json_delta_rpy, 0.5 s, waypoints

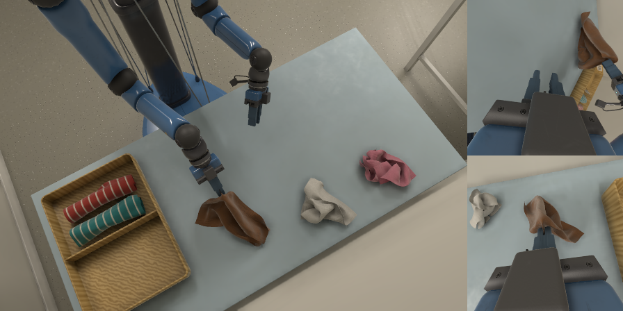R 661 -66 164, 71 4 -70, 6 -100 0, 2. L 485 167 123, 54 -42 -73, 33 -69 65, 23. Base. Camera 932 -107 1318, -29 12 -95, 49 87 -4

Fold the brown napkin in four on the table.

{"right": {"position": {"x": -18.0, "y": 3.7, "z": 72.9}, "rotation": {"roll": 0.5, "pitch": -8.8, "yaw": 3.1}}, "left": {"position": {"x": -15.8, "y": -5.1, "z": 14.9}, "rotation": {"roll": 8.9, "pitch": -13.0, "yaw": -14.6}, "grip": 0.40}}
